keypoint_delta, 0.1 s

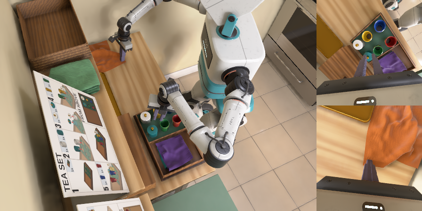R -191 1215 1015, -14 99 -9, -55 0 83, 0. L 26 1069 541, -14 99 2, 98 14 -11, 20. Base. Camera 1230, 2 87 49, 100 -3 0

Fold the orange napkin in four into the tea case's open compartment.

R525504496503500503504500503 L500500500 B500500500
